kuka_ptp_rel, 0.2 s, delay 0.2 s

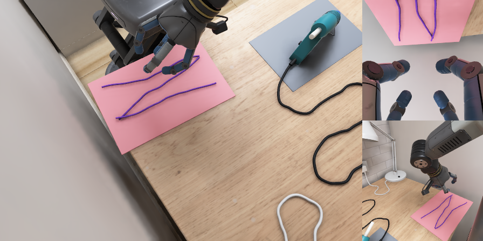R joints -92 19 107 -42 71 79, 153 333 1036, 64 -13 -76, 67 58 47, 46, tips 0 -30 123, 30 0 123, 0 29 123, -29 0 124. Torso joints 224. Camera 271 598 1515, -18 -26 -95, -82 57 0

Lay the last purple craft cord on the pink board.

PTP_REL {A1 -0.03, A2 -0.34, A3 0.12, A4 0.05, A5 0.18, A6 -0.13}
